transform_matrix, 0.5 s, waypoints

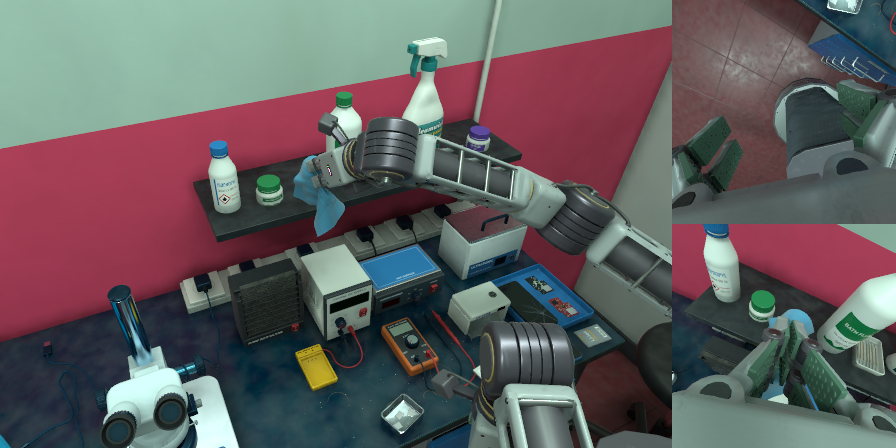R 806 -260 399, 65 -48 -59, -58 -81 1, 2. L 446 85 233, 0 0 -100, 0 -100 0, 112. Camera 520 442 882, 27 -74 -62, -94 -34 1
right matrix: 0.483 -0.583 0.654 0.806 -0.334 -0.813 -0.478 -0.260 0.810 0.012 -0.586 0.399; gripper: 0.002
left matrix: 1.000 0.001 -0.002 0.446 0.001 -1.000 0.001 0.085 -0.002 -0.001 -1.000 0.233; gripper: 0.112

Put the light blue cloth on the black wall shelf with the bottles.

right matrix: 0.445 -0.648 0.618 0.813 -0.367 -0.761 -0.534 -0.291 0.817 0.011 -0.577 0.414; gripper: 0.004
left matrix: 1.000 0.001 -0.001 0.446 0.001 -1.000 0.001 0.085 -0.001 -0.001 -1.000 0.233
